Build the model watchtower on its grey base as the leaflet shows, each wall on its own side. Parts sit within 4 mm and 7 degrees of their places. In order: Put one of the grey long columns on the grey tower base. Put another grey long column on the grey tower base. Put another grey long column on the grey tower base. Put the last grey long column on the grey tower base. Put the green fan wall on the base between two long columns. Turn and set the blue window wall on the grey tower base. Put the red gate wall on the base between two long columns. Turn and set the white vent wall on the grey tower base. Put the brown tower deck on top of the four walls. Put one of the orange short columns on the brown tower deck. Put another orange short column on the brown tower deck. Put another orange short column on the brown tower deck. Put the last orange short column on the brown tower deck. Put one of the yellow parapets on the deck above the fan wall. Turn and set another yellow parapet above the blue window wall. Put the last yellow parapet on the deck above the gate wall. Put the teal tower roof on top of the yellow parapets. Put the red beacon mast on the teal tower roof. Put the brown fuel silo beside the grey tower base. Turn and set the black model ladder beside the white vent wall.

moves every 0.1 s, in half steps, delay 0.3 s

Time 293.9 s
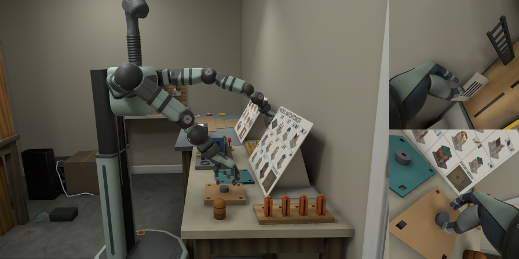C513 R525608494499600500600501494044t513511605i520567606m505567605r492533556e448512488 L609595641500600500400500503008t512475605i513447605m506463562r492466555e520521659

L493538501
L496532501
L497518503
hold
hold
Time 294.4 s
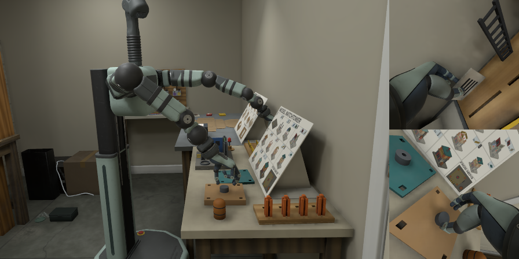C513 R525608494499600500600501494044t513511605i520567606m505567605r492533556e448512488 L608602641500600501400500503008t512475605i513447605m506463562r492466555e520525658

Lt500497500i500502500
Lt500494500i500505500
Lt500494500
Lt500494500i501505500
Lt500494500i501505500
Lt500494500i501505500
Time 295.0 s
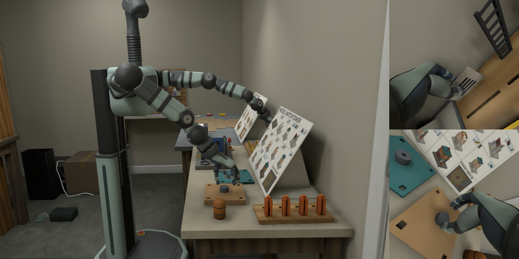C513 R525608494499600500600501494044t513511605i520567606m505567605r492533556e448512488 L609604641501600501400501504002t512471605i513450605m506463562r492466555e520527657

L494494503t500498499
L494478503t500496498i500504498m499500499r500500499
L497456503m500500498
L497430503i500502499m500500498r500500498
L493410498500502500500m500500498
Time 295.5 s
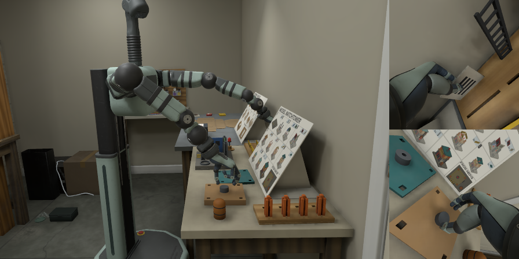C513 R525608494499600500600501494044t513511605i520567606m505567605r492533556e448512488 L608602641501600501400501504000t512467605i514454606m505463562r492466555e520525658

L478406491500510500500e493428527
L462416481500518500500
L444444471499526501500
L430474459499534501500
L424490456500538500500t501498500i501504499
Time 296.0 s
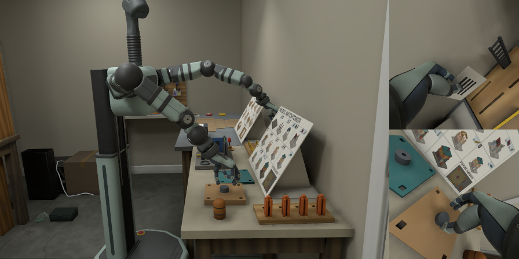C513 R525608494499600500600501494044t513511605i520567606m505567605r492533556e448513488 L605580638501600501401501510000t512466604i513453606m505463559r492466553e518506665

L423492455500538500500
L423490455499538501500
L423490455499538501500
L424492456500536500500
L426492455500536500500e491488514
